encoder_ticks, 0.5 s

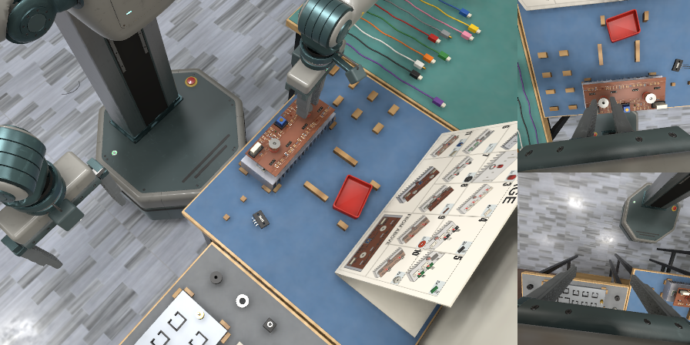R joints -8 123 10 125 118 -72 36, 420 -432 208, 0 0 -100, 0 100 0, 128. L joints 86 24 -80 112 90 -99 -88, 520 52 99, 0 0 -100, 6 -100 0, 31. Torso joints 612. Base. Camera 767 -409 920, -25 31 -92, 76 65 0
1957,3444,2161,3467,3387,1223,2455,128,3031,2320,1138,3327,3075,919,1042,31,612,0,0,2048

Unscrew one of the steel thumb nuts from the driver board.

1960,3445,2162,3466,3390,1220,2453,128,3032,2322,1137,3329,3074,921,237,31,610,0,0,2048
